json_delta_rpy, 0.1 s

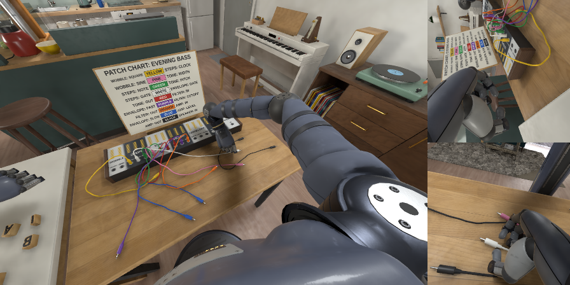R 482 -287 26, -6 -40 -91, -99 15 0, 10, tips 18 29 107, 17 65 108, 7 43 74, -10 40 66, -22 39 59. L 506 440 176, 70 12 -70, -18 98 0, 10, tips 17 -29 107, 17 -65 107, 6 -43 74, -10 -40 66, -21 -40 59. Base. Camera 120 -28 605, 58 -24 -78, -38 -93 0

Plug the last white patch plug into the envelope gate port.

{"right": {"position": {"x": -4.7, "y": -3.2, "z": -4.8}, "rotation": {"roll": -0.4, "pitch": 0.1, "yaw": -1.0}}}
